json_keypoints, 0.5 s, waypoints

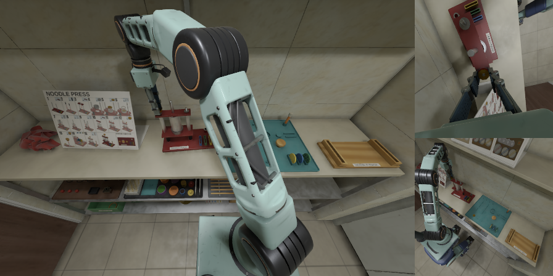R 495 367 239, 0 1 -100, -100 -4 0, 27. Base. Camera -2 137 616, 65 1 -76, 2 -100 0
{"arm": {"points": [495.2, 366.8, 359.2, 518.7, 368.2, 239.2, 471.8, 366.5, 239.2]}, "base": [0.0, 0.0, 0.000]}

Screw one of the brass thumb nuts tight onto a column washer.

{"arm": {"points": [495.1, 365.2, 359.3, 522.7, 352.7, 239.6, 469.5, 376.1, 239.0]}, "base": [-0.1, -0.1, 0.000]}
